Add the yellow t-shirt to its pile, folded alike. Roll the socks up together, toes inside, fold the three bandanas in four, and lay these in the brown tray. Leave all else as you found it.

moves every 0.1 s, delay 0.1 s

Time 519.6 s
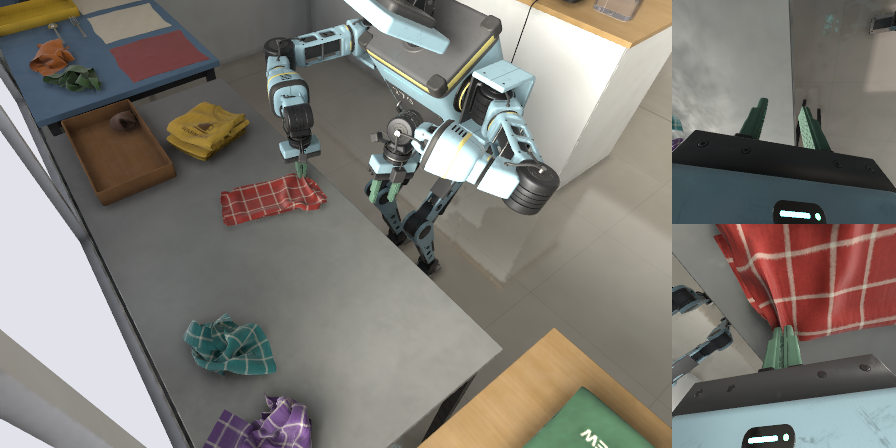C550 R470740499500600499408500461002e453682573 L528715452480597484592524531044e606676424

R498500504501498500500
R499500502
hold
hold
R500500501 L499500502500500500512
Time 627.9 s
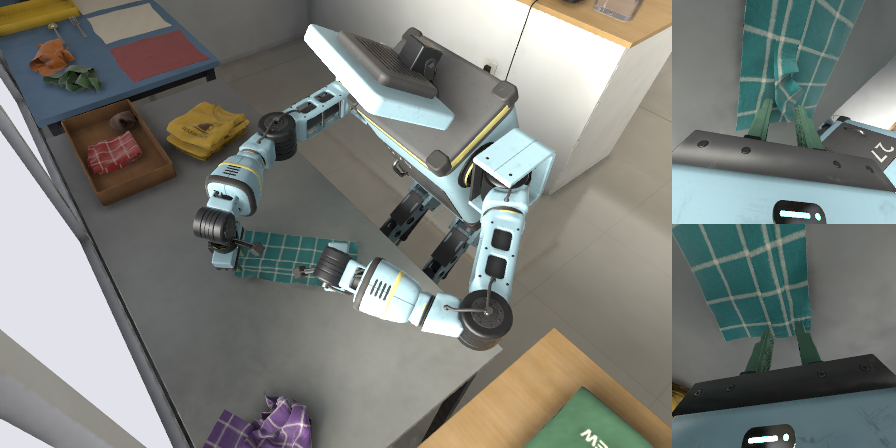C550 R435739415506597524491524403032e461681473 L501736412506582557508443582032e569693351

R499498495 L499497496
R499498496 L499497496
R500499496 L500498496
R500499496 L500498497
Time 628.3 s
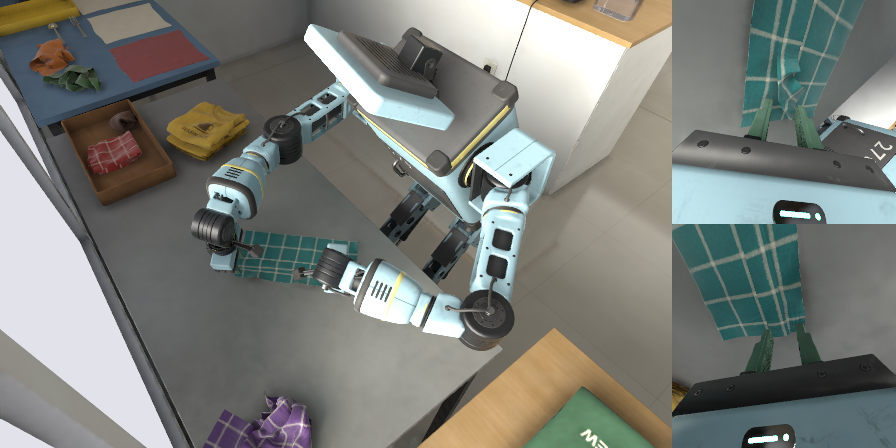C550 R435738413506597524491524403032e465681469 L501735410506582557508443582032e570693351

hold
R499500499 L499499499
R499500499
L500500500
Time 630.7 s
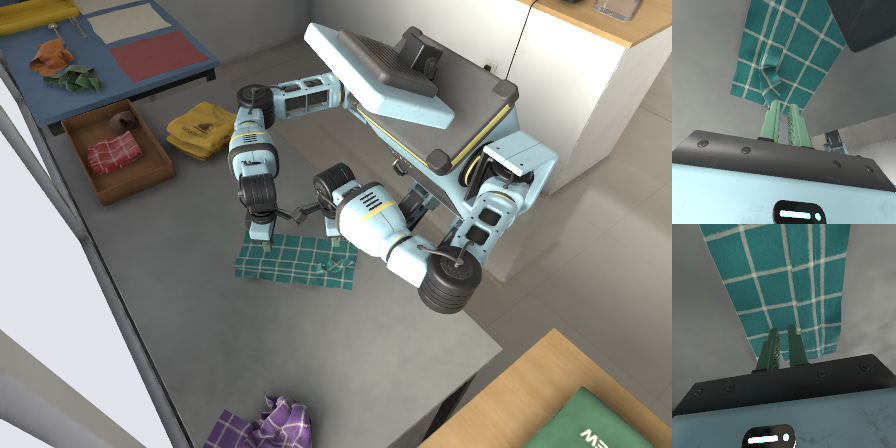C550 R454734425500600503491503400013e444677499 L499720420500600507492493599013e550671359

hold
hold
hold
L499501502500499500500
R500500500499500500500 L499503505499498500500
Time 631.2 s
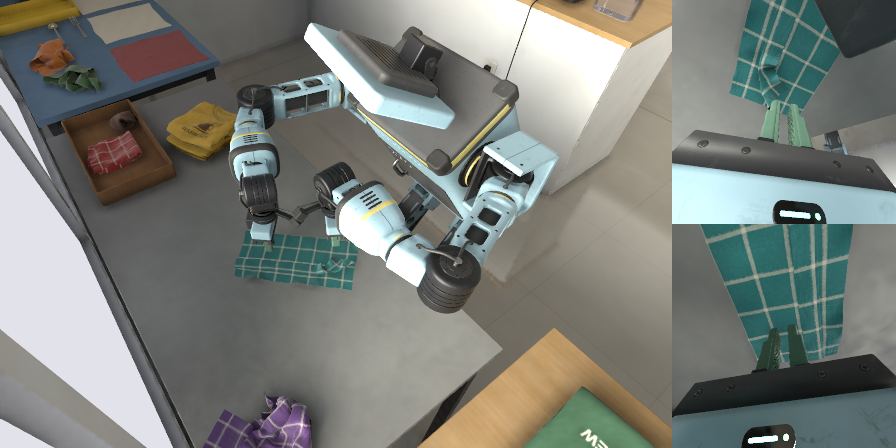C550 R454734425500600504491504400013e444677499 L499720421500600507491493599013e550671359

L498506508498496499500e492496506
R500501500499501500500 L498509511498494499500
R501502500498501500500 L497512513497491500500
R501504501498500500500 L498516514496489500500
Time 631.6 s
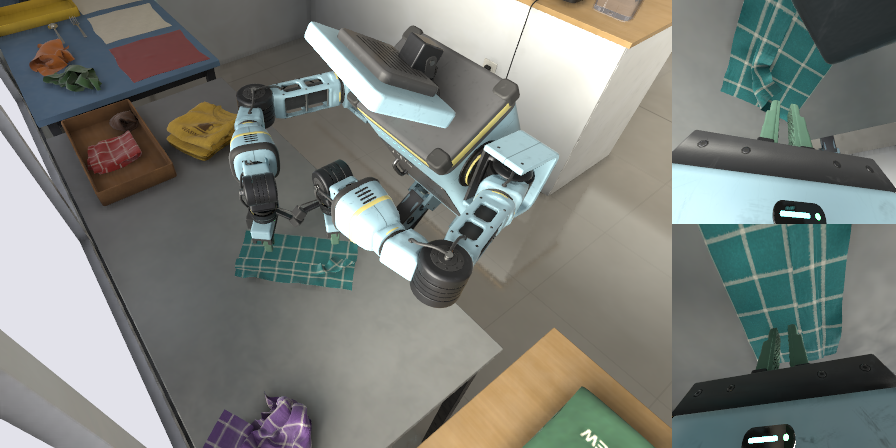C550 R455735425500600502490502401013e444677499 L498723424501600505484496599013e547670361

R500504500498500500500 L498517513496489500500
R500505500498500500500 L498518510497489500500
R501506500498500500500 L499519505497491499500
R501507500 L500519502498494499500
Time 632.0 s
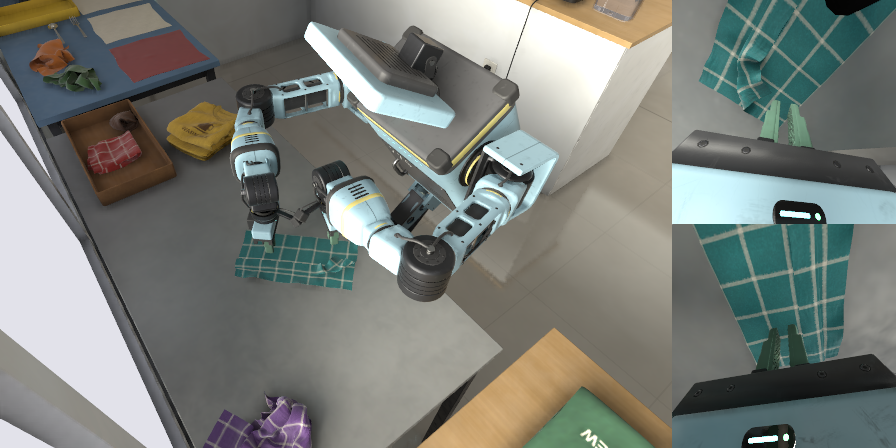C550 R455737425500600499490499400013e443678501 L497731429501600499468501595013e541672366

R500508499499500500500 L500517500499497500500
R500508499 L501515500
R500506500 L500510500
R500503500e499498501 L500506500
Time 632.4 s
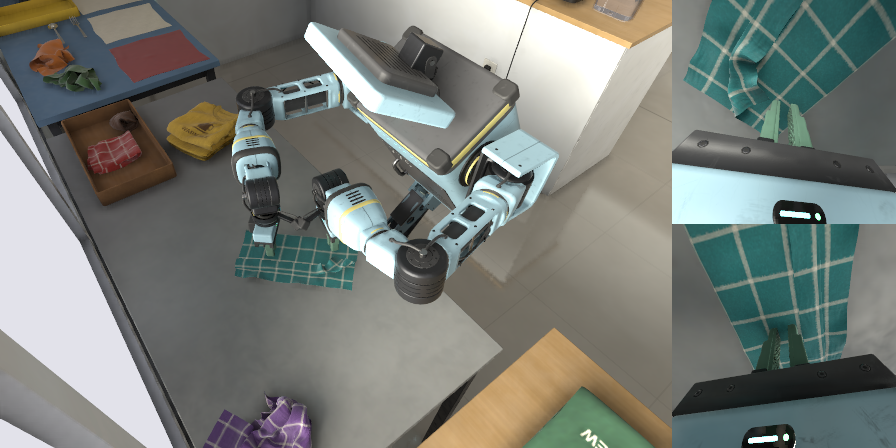C550 R455740425500600498490498401013e443680502 L497738430501600498464503593013e539676367

Le500498499
R500500500
hold
hold
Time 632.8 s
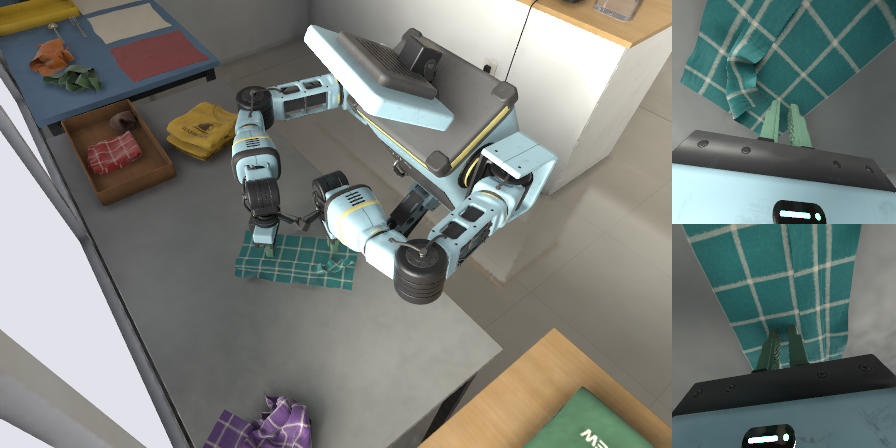C550 R455740425500600498490498401013e443680502 L497739430501600498464502593013e539676367

L500501500
R500501500
L500501500
R500501500 L500501500
R500502500 L500501500
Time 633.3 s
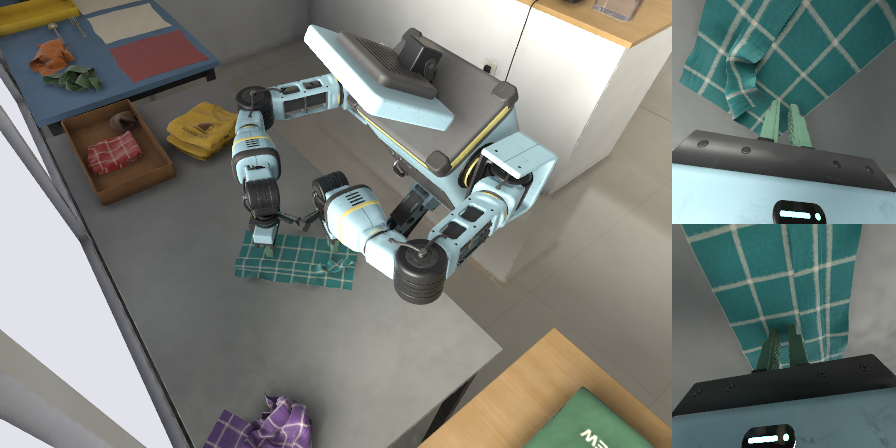C550 R455741425500600498490498401013e443680502 L497739430501600498464502593013e539676367

L500501500
R500501500 L500501500
R500501500 L500502500
hold
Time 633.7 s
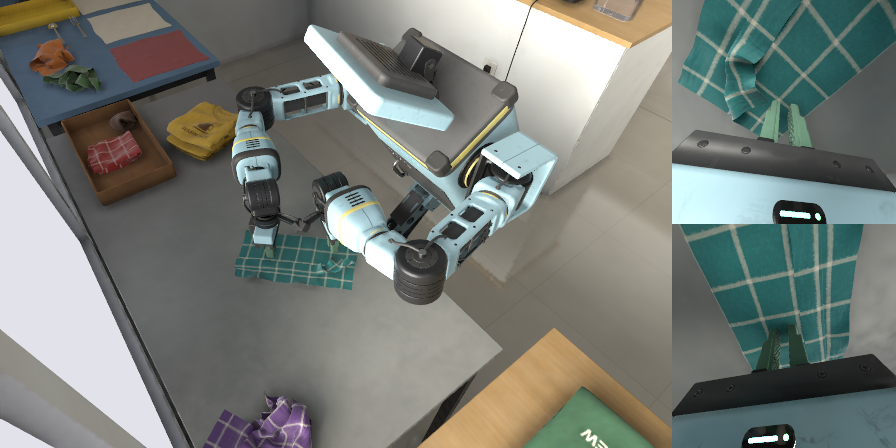C550 R455741425500600498490498401013e443681502 L497740430501600498464502593013e539676367

R500501500
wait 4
R500501500 L500501500
hold
R500501500500500500508 L500502499500500500509
R500501498 L501502498
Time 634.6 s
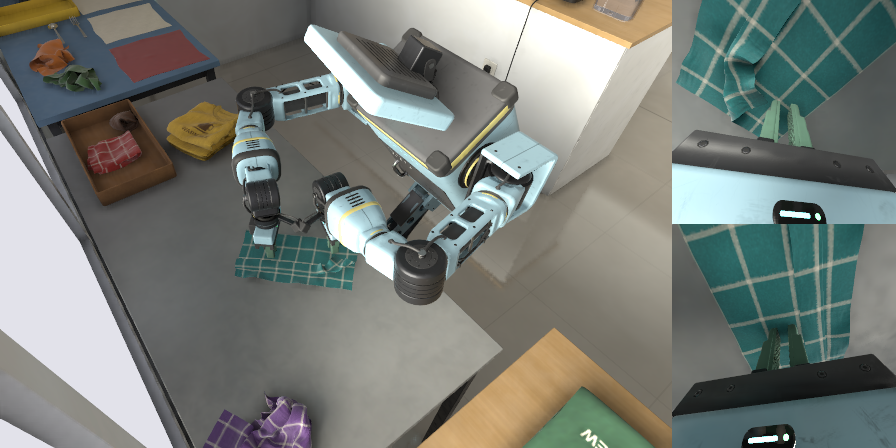C550 R455741425500600498490498401013e443681502 L497740430501600498464502593013e539677367

R500501496500500500510 L502501496500500500517
R499501495 L502501495
R499501495500500500509 L502501495500500500509
R499501495 L502501494
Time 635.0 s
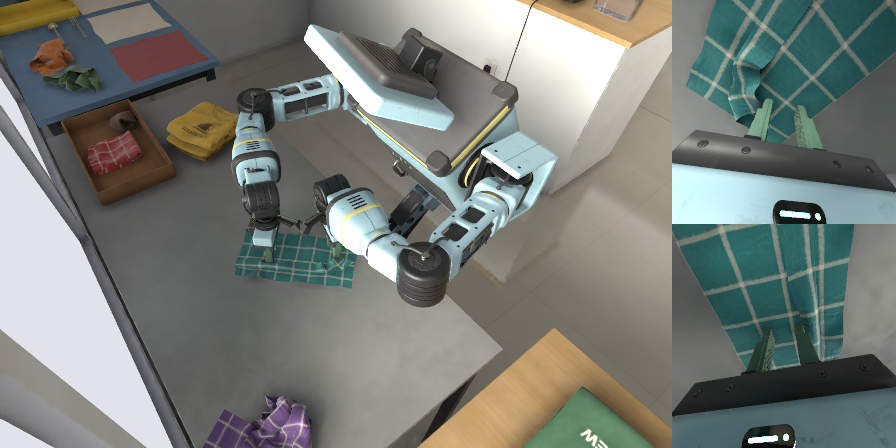C550 R455741423500600498490498401036e443681500 L498740428501600498464502593038e540677366

R499501495500500500508 L502501494499500500510
R499501495 L502501494
R499501495500500500508 L501501495500500499509
R499501494 L502501495
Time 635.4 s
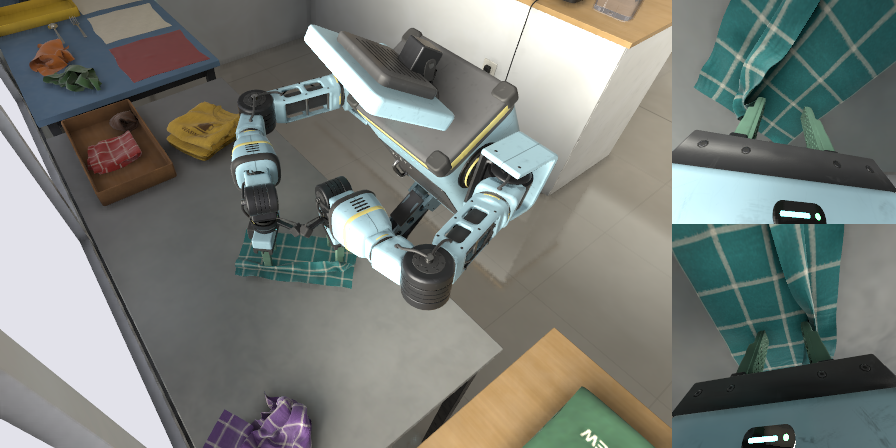C550 R454741421500600498490498400053e444681498 L498740426501600498464502593057e542677364

R499501495 L502501495
R500501497499500500500
hold
hold
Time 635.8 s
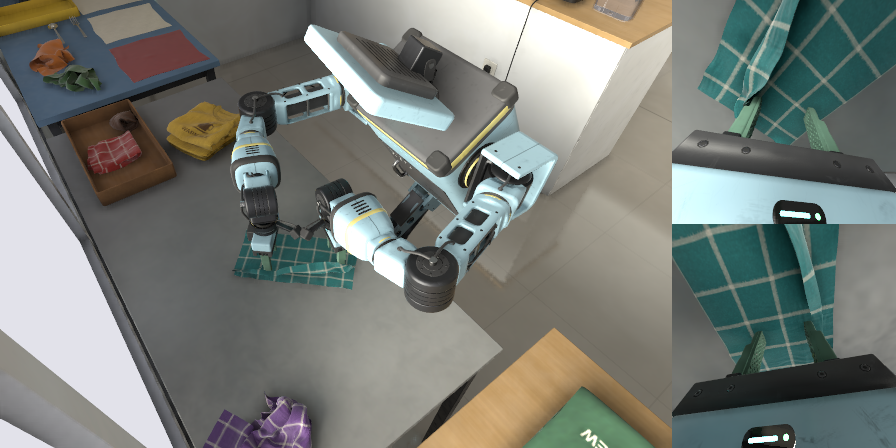C550 R454741420500600498490498401055e445681497 L499740424501600498464502593060e544677363

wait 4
R500501499500500500505 L500501499499500500510
R499501498 L501501497
R499500497499500500509 L502501495500500500515
R499501496 L502501494
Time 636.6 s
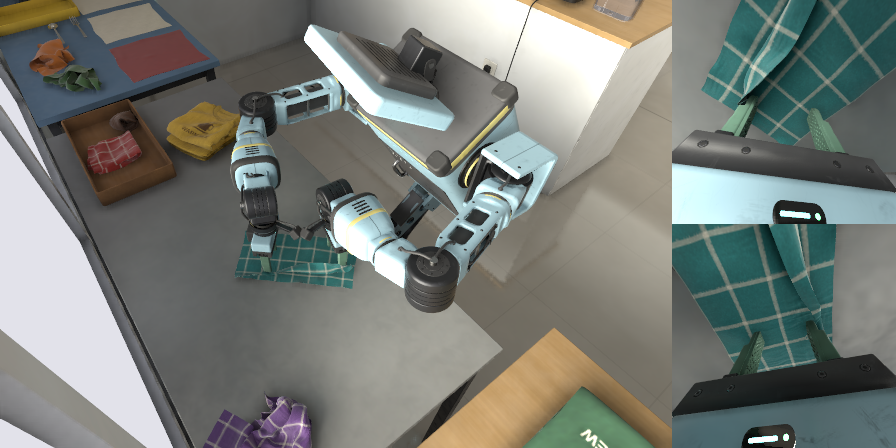C550 R454741419500600499490499400065e445681496 L499740423501600498464502593077e544677363

R500501496499500500505 L502501495500500500509
R500501497 L502501494
R500501497500500500506 L502501494499500500510
R499501496 L502500494
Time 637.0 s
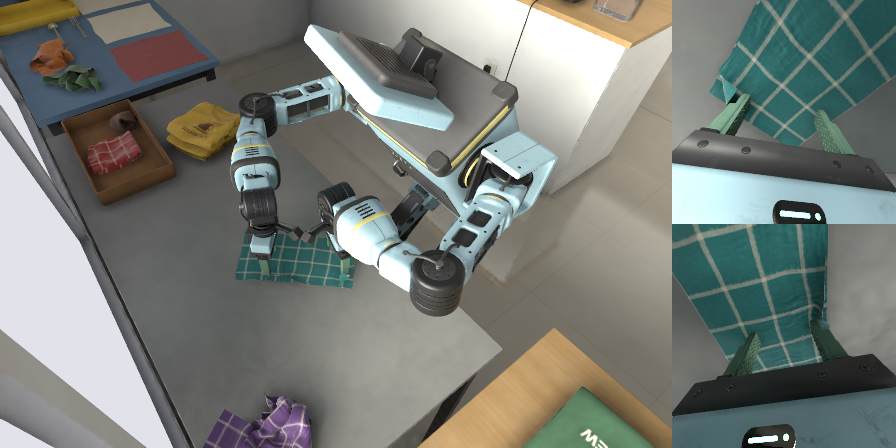C550 R454741418500600498490498401076e445681495 L500740421501600498464502593096e546677361

R499501496500500500505 L502501495499500499510
R499501497 L502501494
R500501497 L501501495500500500500
L501501497
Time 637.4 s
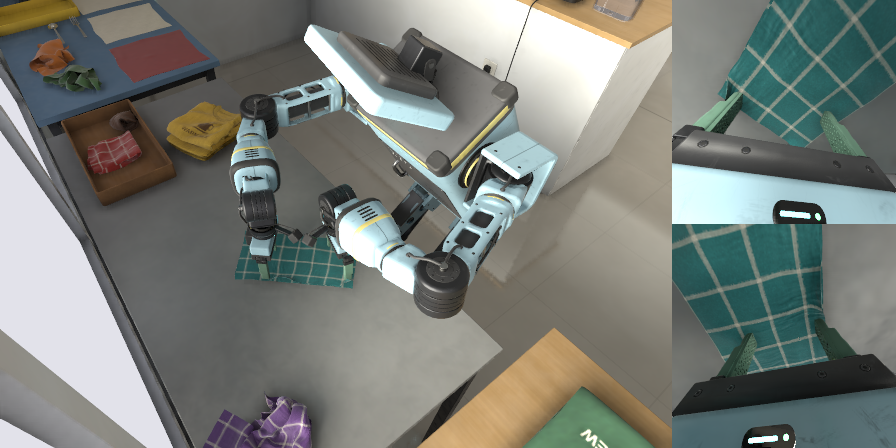C550 R454741417500600498490499400082e446681494 L501740419501600498464502593109e548677360

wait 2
R499500500 L500500499
R499498500499500501500 L500498499
R499495500 L500495499
R500489500 L501491496499500499500
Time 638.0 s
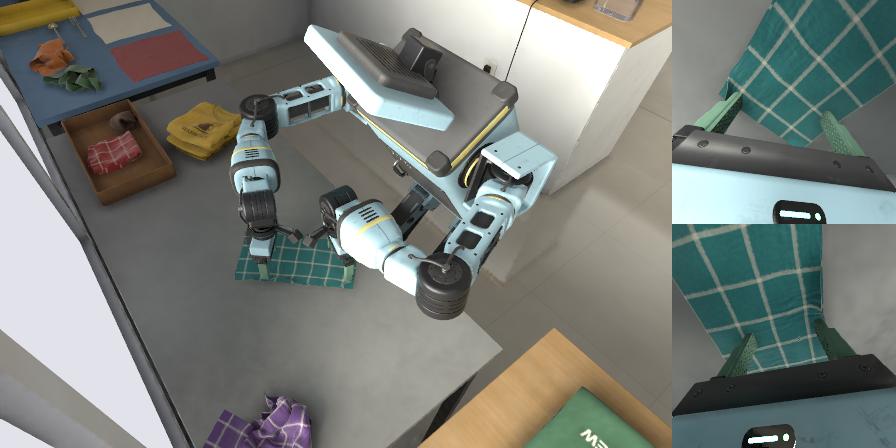C550 R454741416500600498490498400082e446681494 L501740418501600498464502593109e549677359

R501484500499501500493 L503487493499500499493
R501483501500504500500 L502484491500504500500
R500483503500508500493 L499483490500510500493
R500483506500512500495 L496483491501514500500
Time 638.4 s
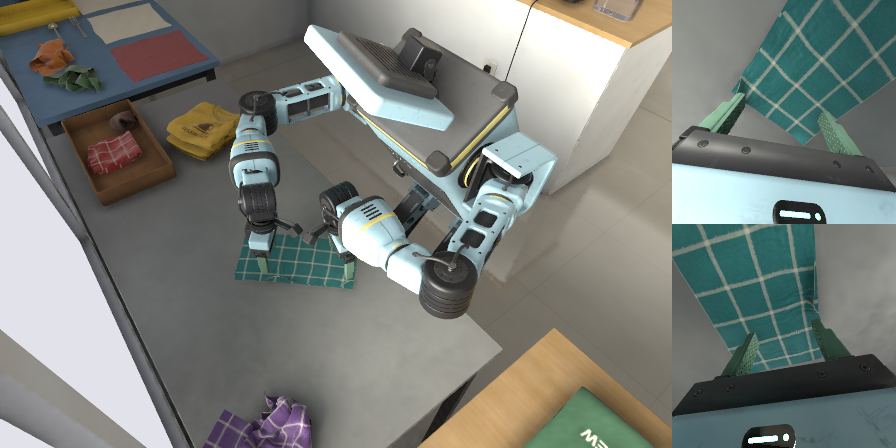C550 R454735417500600497488497401075e446679494 L502734416501600497466503594102e551674358

R501484510500514500500 L494483492501516500493
R502485513501514500500 L494483493501517500500
R502486514501514500500e496489512 L494483494501518500493e503490500
R503487516500515500500 L494485494501518500500
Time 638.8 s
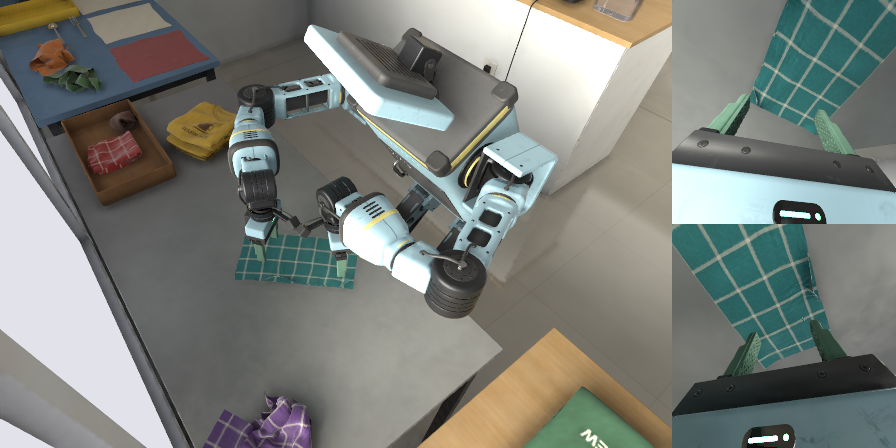C550 R454728420499600498469498405070e445675497 L500727412501600498488502599090e553671357

R504489517500515499500 L493487494500517500497
R504491516500514499500 L493489493500517500500
R504493514501514500496 L493491494501518500493
R505496512501514500500 L494494494501518500500
